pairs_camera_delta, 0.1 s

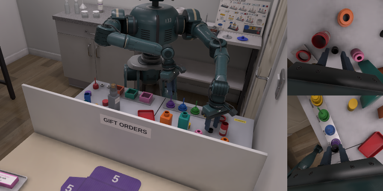R 142 -21 1291, 15 88 45, -54 45 -71, 23. L 311 143 1177, -3 83 56, -89 23 -39, 38. Base. Camera 795, 3 -83 -56

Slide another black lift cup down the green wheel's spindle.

R: position x=-1 y=+8 z=+6 grip=-8 | L: position x=+1 y=+11 z=+7 rotation rx=+0.0 ry=+0.0 rz=+0.0 | base forward=+0 left=+0 turn_left=+0.0
